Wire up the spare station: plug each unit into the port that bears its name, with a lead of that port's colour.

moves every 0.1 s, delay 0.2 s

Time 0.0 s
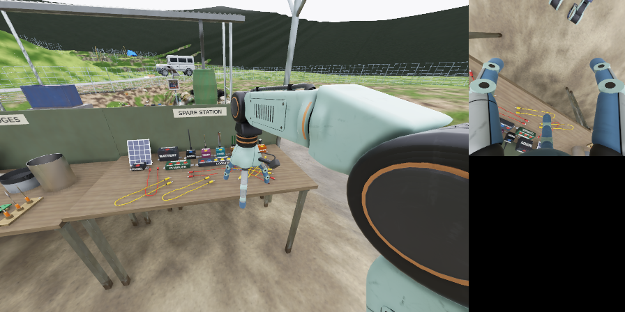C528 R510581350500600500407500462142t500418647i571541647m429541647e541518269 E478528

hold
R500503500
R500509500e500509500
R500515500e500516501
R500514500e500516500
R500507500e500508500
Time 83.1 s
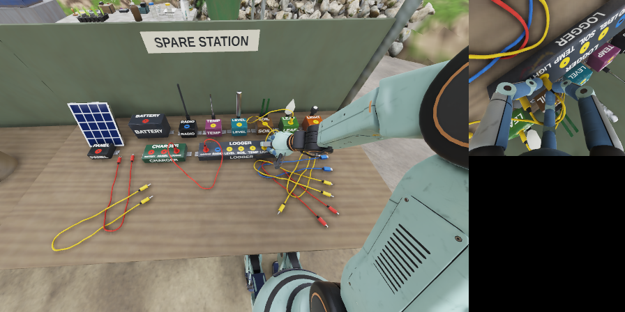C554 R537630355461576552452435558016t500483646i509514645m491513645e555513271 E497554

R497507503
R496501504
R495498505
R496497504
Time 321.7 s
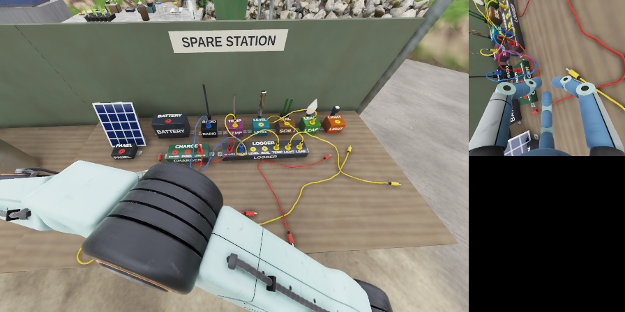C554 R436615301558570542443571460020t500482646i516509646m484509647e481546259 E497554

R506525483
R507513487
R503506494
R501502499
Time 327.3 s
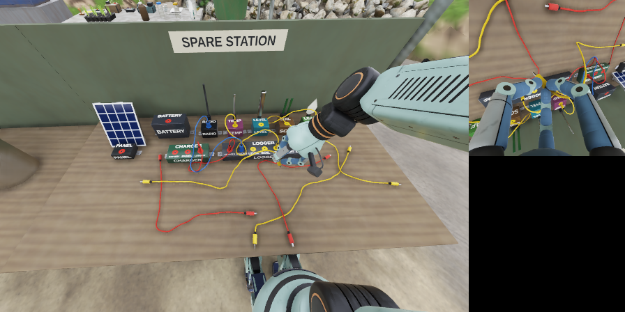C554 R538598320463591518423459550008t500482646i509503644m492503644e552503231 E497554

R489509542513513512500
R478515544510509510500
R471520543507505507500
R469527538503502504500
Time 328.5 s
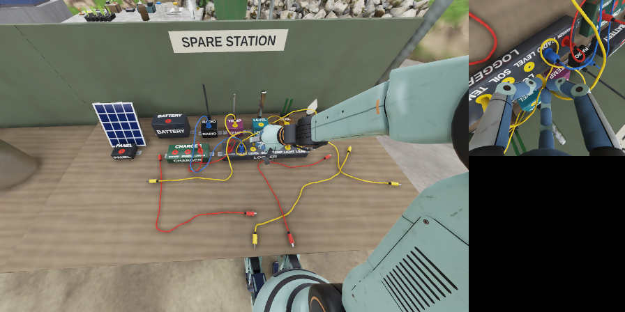C554 R523620353453572551452431554008t500482646i509503644m492503644e553510263 E497554

hold
hold
R500502499500500501500
R501505499500500502500
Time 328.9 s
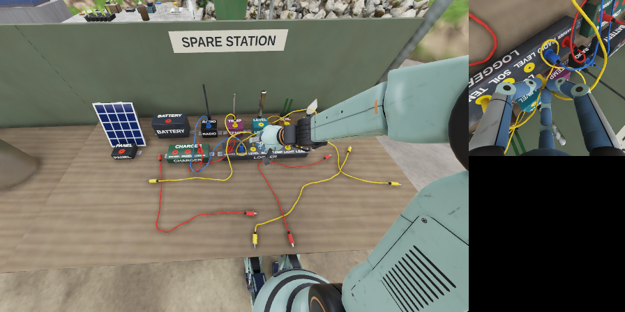C554 R523620353453572551452431554008t500482646i509503644m492503644e553510263 E497554

R502507499
R502506499501500502500
R501505500
R500505503500500500500
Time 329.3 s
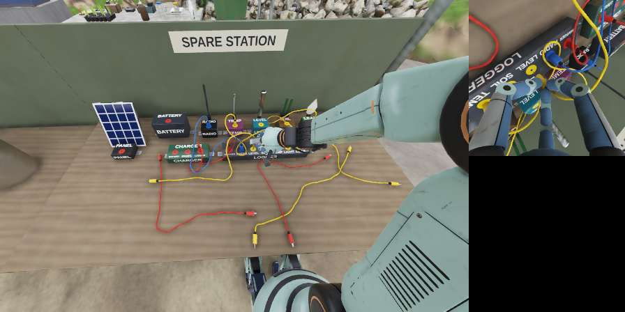C554 R523622353452571551453430554008t500482646i509503644m492503644e553511265 E497554

R499505505
R499505504
R500506501
R501507498
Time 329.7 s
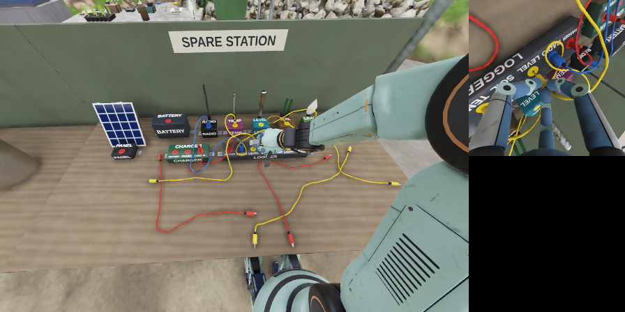C554 R523624354451571551453430554008t500482646i509503644m492503644e553512267 E497554

R501505498
hold
hold
hold
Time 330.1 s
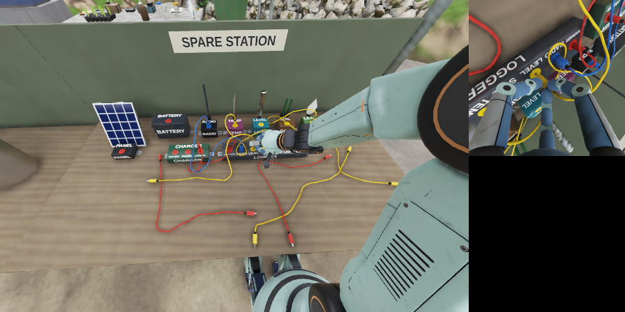C554 R524626354451571551454429553008t500482646i509504645m492504644e553512269 E497554

R501507499
R502511498
R502513498
R502514498
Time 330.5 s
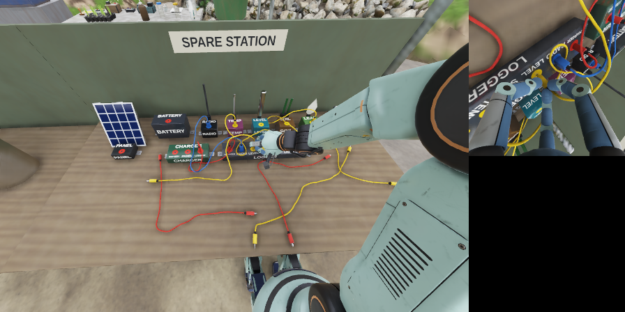C554 R524627354451571551454429553009t500482646i509505645m492505644e554513270 E497554

R501516498i489493494m510493494
R501517499i489493494m510493494
hold
R500512500
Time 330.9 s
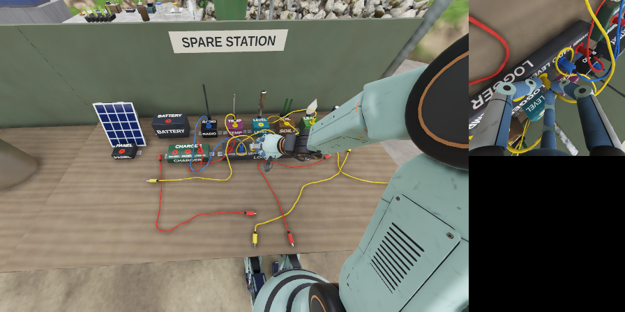C554 R525630353450570552454428552015t500482646i509511645m492512645e554514272 E497554

hold
hold
R498505503
R496499504
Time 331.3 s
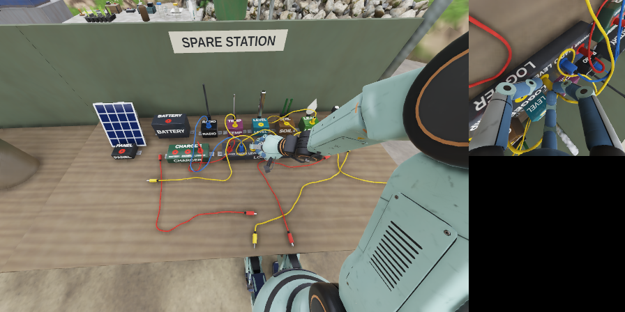C554 R525630353450569552454428552018t500483646i509514646m492514645e554514273 E497554

R495496505
R496495504i489494495m510494495
R498497503i489499495m510499495
Ri490502496m510501496
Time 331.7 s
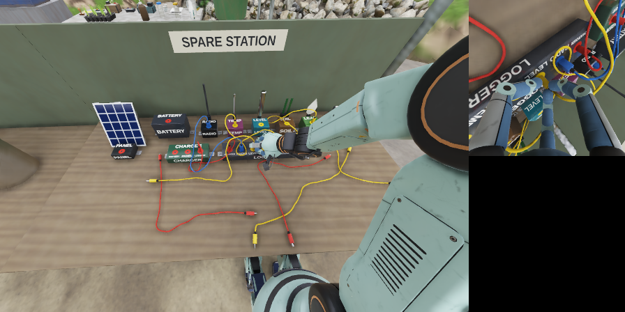C554 R524628354451570551454429553009t500482646i509505645m492506644e554514271 E497554

hold
hold
hold
R500499500i508506502m491505503
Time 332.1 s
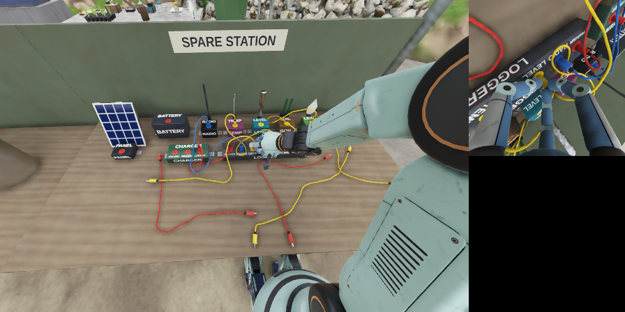C554 R524628354451571551453430554009t500482646i509504645m492505644e553513271 E497554

R502496498i509506502m489506503
R508486492i509507502m489507503
R515477485499501501500i503502501m496502501
R516469481497504503500i499499500m501500500
R513468483495509506500m502498499
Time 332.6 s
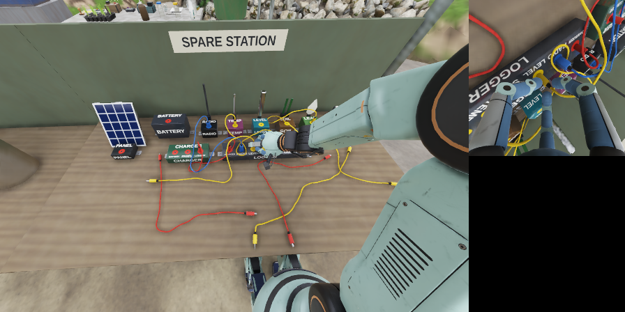C554 R525626352451571551454429554022t500482646i517510646m483510647e554512268 E497554

R507473489491515511500m502499500
R501480493487519515500m501499500
R496485496485521517500
R494487497485521518500
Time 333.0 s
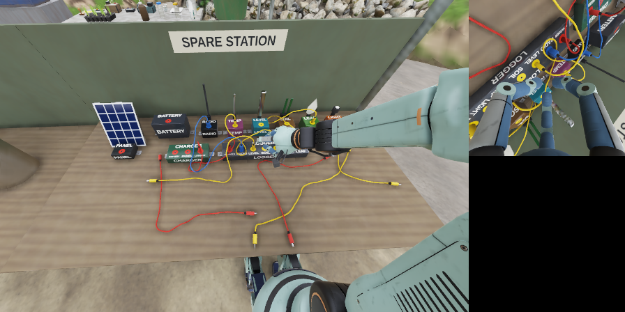C554 R530613346451570552468430564021t500482646i516509646m484509647e554506253 E497554

R492488497484521518500
R490489496484520518500
R486490496484519518500
R484491496483518518500
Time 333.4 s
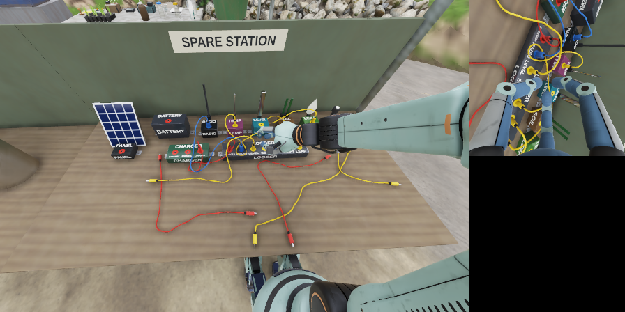C554 R528607344450569552509444582020t500482646i516509646m484509647e553505247 E497554

R482492496482518518500
R479493495481517517500
R476493495480516517500
R473494495480515517500
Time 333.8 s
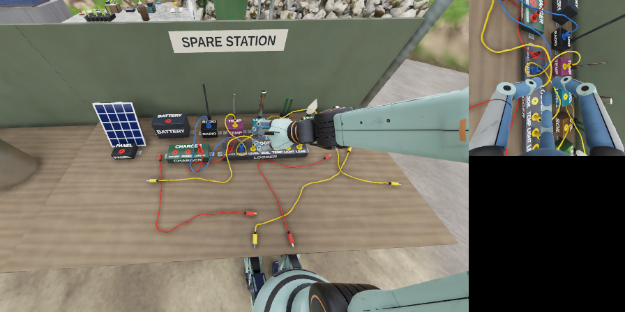C554 R521603342447569549544473585020t500482646i516509646m484509647e553504244 E497554

R469497494479514516500
R466498493479513515500
R462499492478512514500
R459501491478511513500
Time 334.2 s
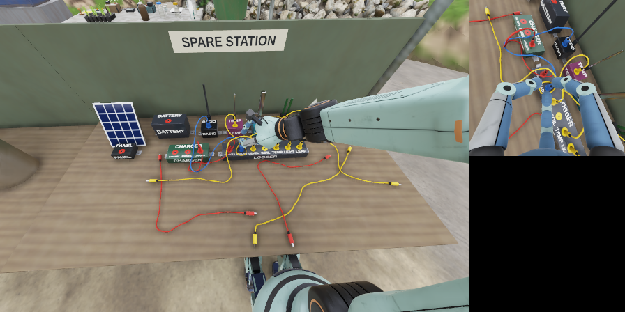C554 R509600340441569542565511575020t500482646i516509646m484509647e553505245 E497554

R456503491477509512500
R454504491478508510500
R451506491478507508500
R450508491479506507500
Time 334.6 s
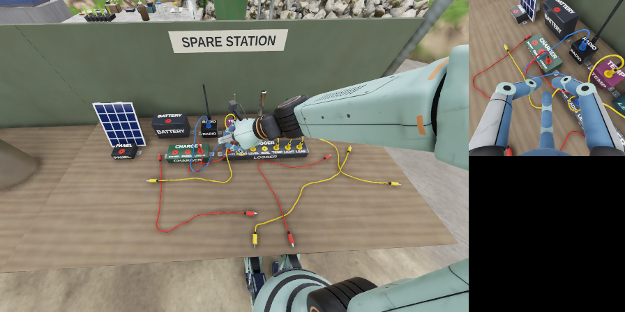C554 R492601336434569530571545554020t500482646i516509646m484509647e552506250 E497554

R450511490480505506500
R449513490481504504500
R448516490482503503500
R447519490483503502500
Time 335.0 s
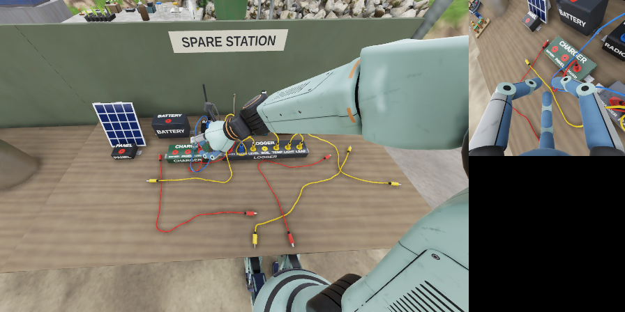C554 R470604331429569514570565529020t500482646i516509646m484509647e547509260 E497554

R450522491485503501500
R451527491488502500500
R456534492493501500500
R464537493
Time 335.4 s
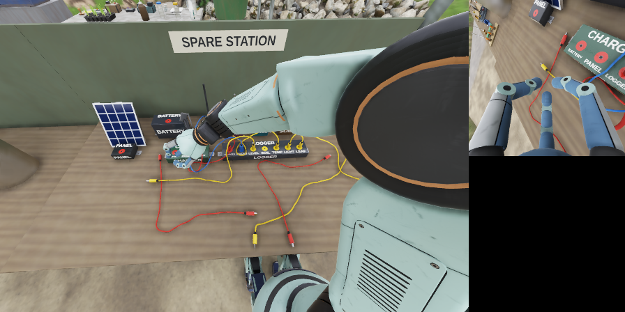C554 R447612326428570500570571508020t500482646i516509646m484509647e535516272 E497554

R476536495
R488530498501500501500
R497518500
R500508500
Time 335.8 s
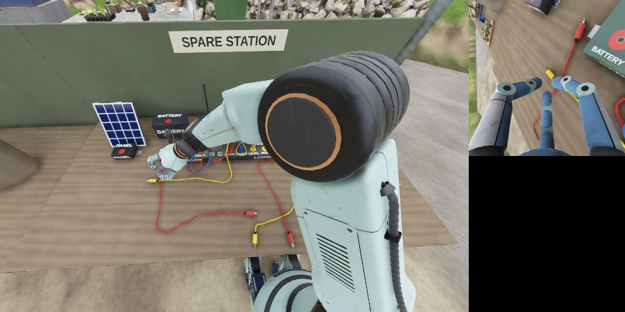C554 R432627323429570496570571503020t500482646i516509646m484509647e523525280 E497554

R500503500
hold
hold
hold
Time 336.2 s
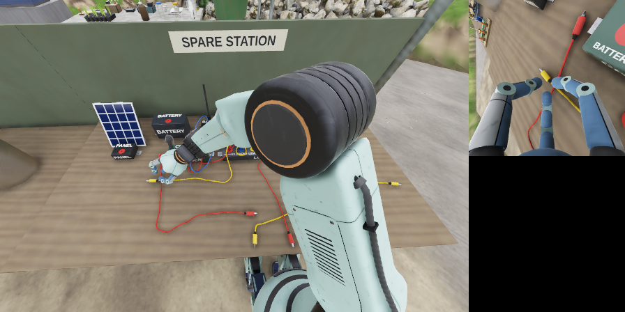C554 R430632323428570496569572504020t500482646i516509646m484509647e521528282 E497554

R497507496500502500500
R492513492500504500500
R487515492
R486512497
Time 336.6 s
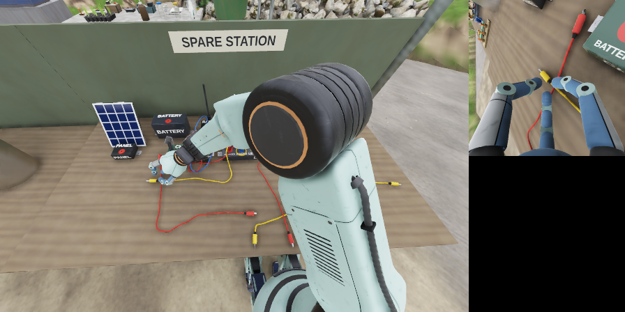C554 R429634321428569498569572502020t500482646i516509646m484509647e520528282 E497554

R490512500
R494512500
R497508500
R499505500
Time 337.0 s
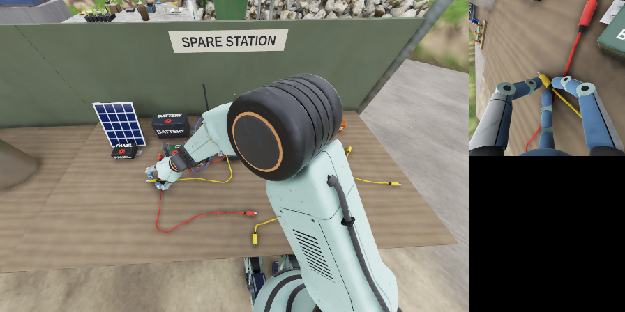C554 R425640320428570499570572501020t500482646i515509646m484509647e516532284 E497554

R499505500m500502500
Ri501504502
Rm500504501
Ri502506502m500505501
Ri489496499m501503501
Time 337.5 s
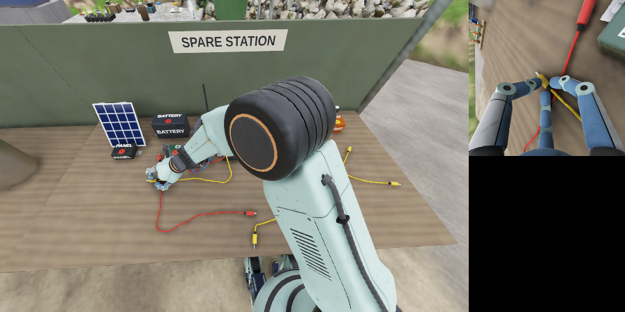C554 R424641320428570499570572501017t500482646i514506645m484506646e514533284 E497554

Ri482492491m512496498
Ri483493491m519493491
Ri488495492
Ri484495488
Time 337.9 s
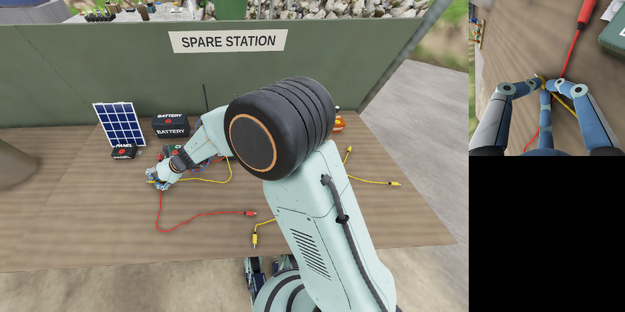C554 R424641320428570499570572501007t500482646i505501642m488503645e514533284 E497554

Ri481496486m512498493
hold
hold
Ri482497488
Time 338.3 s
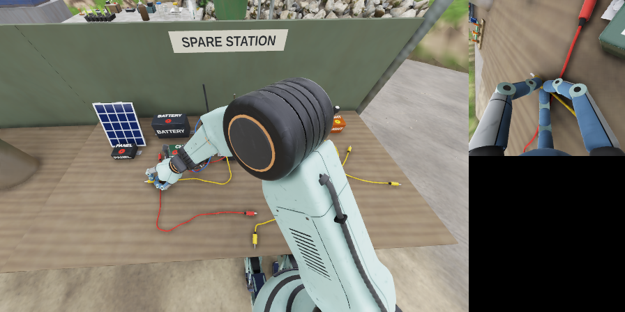C554 R424642320428570499570572501006t500482646i505499641m490500644e514533285 E497554

Rm513500494
hold
hold
hold
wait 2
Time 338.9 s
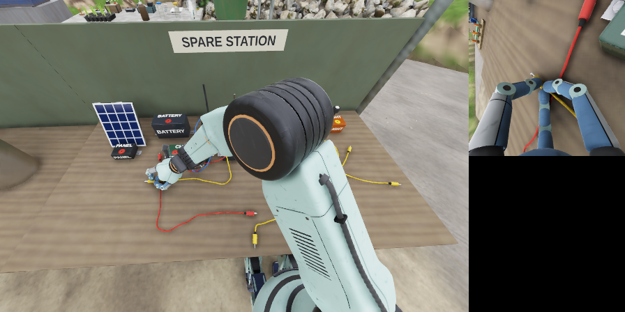C554 R424642320428570499570572501006t500482646i505499641m489501644e514533285 E497554

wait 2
R500497500
R502484500
R505469500
R510457500504498501500
R515452501509495502500
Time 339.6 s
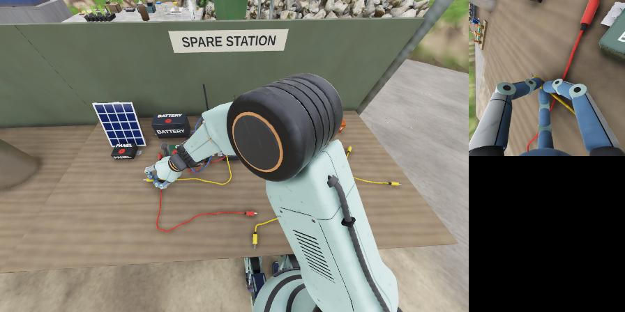C554 R425637320428570499570572501006t500482646i504499641m489501644e516532283 E497554

R521451503515491502500
R526455504520489502500
R529461505522488501500
R532465507523488500500
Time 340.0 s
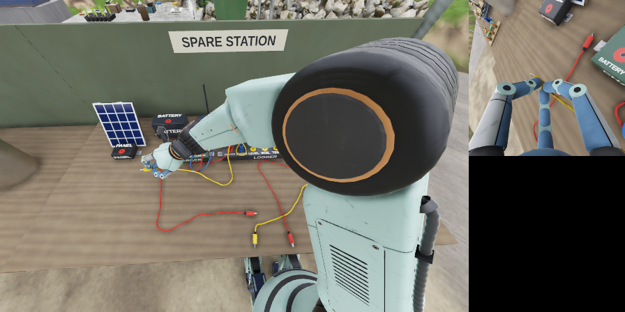C554 R432617321426567504566572520006t500482646i504499641m489501644e526521275 E497554

R535469509525488498500
R536473511525488497500
R537477513525488496500
R538481514525489495500
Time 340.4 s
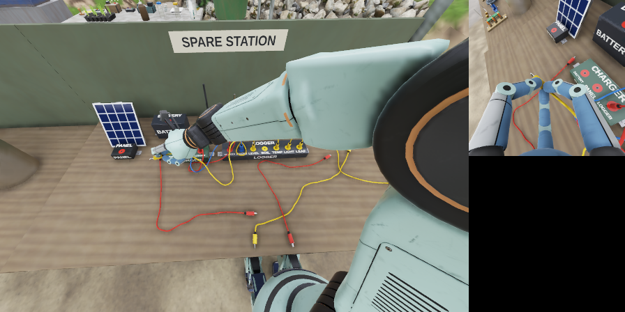C554 R446602325425565514560558555006t500482646i504499641m489501644e539512265 E497554

R539484515526489493500
R538487517525490491500
R537489519524490490500
R539491520524490489500
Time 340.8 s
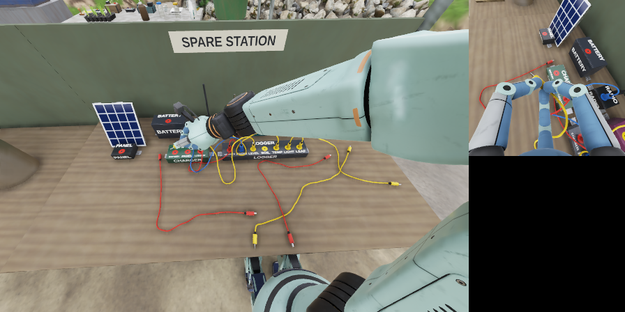C554 R463594332427563525551527582006t500482646i504499641m489501644e548507255 E497554

R539494521523491488500
R538496523523491487500
R538497525522490485500
R538499526520491485500
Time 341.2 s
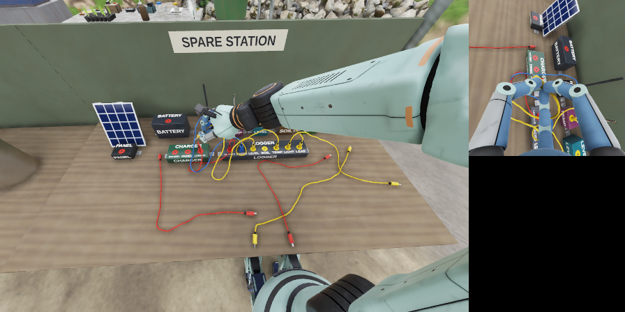C554 R480590341433564537539488591006t500482646i504500641m489501644e552506250 E497554

R538501527519491484500
R537504528518491484500
R537506530517490483500
R537507531516490482500
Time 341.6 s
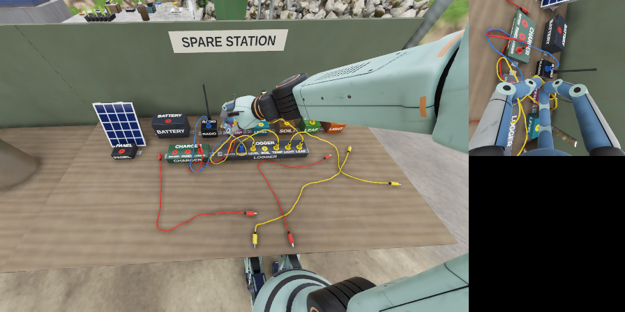C554 R497590353441565547519454587006t500482646i504500641m489501644e553506250 E497554

R537510532515490482500
R536513532514490483500
R535516533512490483500
R535520533511491484500
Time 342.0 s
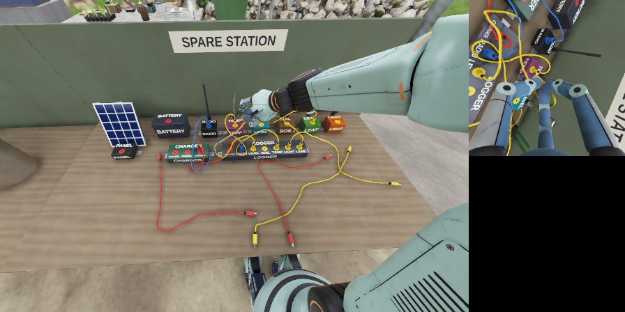C554 R513594367449568554491434575006t500482646i504500641m489501644e552508257 E497554

R532525531507493489500
R529529529504496493500
R522529521
R514524511
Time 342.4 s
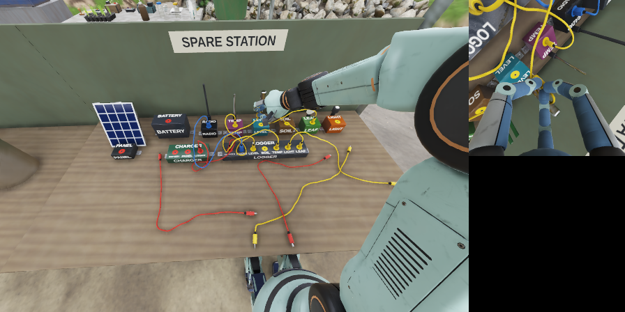C554 R528604381456570556468429563006t500482646i504500641m489501644e554513270 E497554

R507515505
R503507502
R501503500
hold
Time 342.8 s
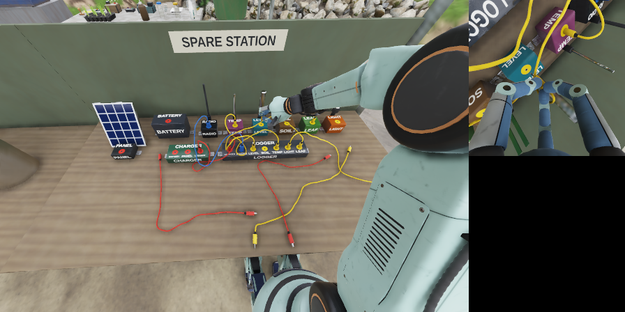C554 R533612385456570557467429562006t500482646i504500641m489501644e556518279 E497554

R500500500
hold
hold
hold
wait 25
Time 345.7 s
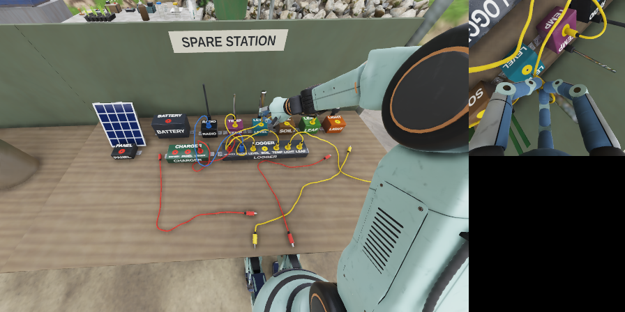C554 R534613385457570557467429562006t500482646i504500641m489501644e556518279 E497554

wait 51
R500503500502500501500
R500506499505500501500
R501508499506500501500
R501507499505500501500
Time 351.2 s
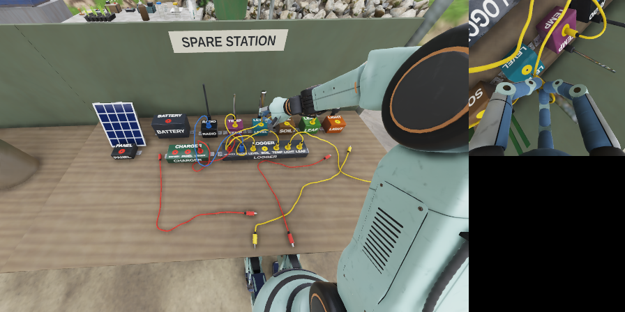C554 R534613385456569558468428561006t500482646i504500641m489501644e556518280 E497554

R501506501503500501500
R500505503
R500505505
R500506505
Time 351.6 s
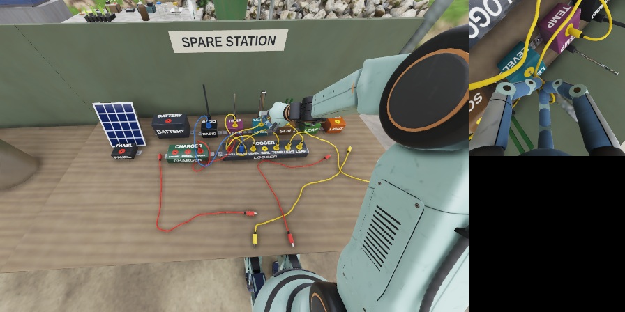C554 R534616385455564562469424556006t500482646i504500641m489501644e556519281 E497554

R501506501
R501506498
R501505498
hold
